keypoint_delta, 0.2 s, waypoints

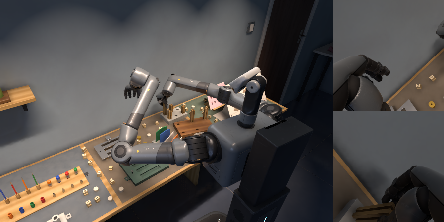R 3 893 1365, 27 94 22, -64 0 77, 19, tips 17 27 124, 25 64 125, 6 62 125, -13 40 67. L -149 678 1071, 0 100 0, 48 0 -88, 96, tips 17 13 122, 29 -106 123, 6 -107 125, -18 -107 121. Base. Camera 1012, 1 57 82, 100 -2 0

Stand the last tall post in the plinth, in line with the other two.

R500500500490501511509501488t501511497i499495498m500495498r500500500 L500500500 B500500500
